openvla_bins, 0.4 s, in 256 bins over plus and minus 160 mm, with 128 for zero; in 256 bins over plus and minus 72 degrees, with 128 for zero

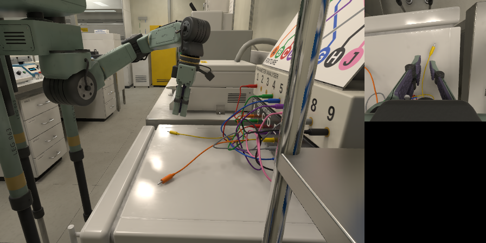R -5 -41 734, -18 92 35, 14 -33 93, 21. Base. Camera 309, 0 -94 -33

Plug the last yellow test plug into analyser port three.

105 148 158 129 154 138 44 128 128 128
